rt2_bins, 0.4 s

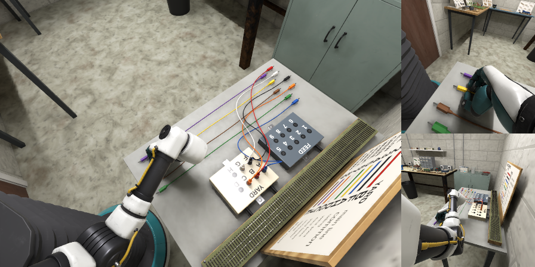R 421 -183 5, -44 18 -88, 39 92 0, 5, tips 18 33 106, 18 62 108, 6 44 74, -10 40 66, -21 39 59. Base. Camera 292 -471 694, 40 25 -88, 45 -89 -5

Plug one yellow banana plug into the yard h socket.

0 128 128 119 127 127 128 242 128 128 128 128 128 128 128 128 128 128 128 128 128 128 128 128 128 128
